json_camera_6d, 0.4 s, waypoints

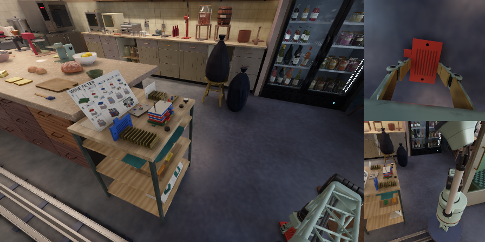R 852 866 1224, 1 79 61, -100 0 2, 93. Base. Head -16 37. Camera 1465, 0 -80 -60
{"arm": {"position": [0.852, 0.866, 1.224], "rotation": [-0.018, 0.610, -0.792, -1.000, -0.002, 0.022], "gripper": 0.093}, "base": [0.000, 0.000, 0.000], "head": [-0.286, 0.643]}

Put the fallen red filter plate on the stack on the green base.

{"arm": {"position": [0.841, 0.741, 1.136], "rotation": [-0.028, 0.597, -0.802, -1.000, -0.025, 0.016], "gripper": 0.082}, "base": [0.000, 0.000, 0.000], "head": [-0.284, 0.643]}
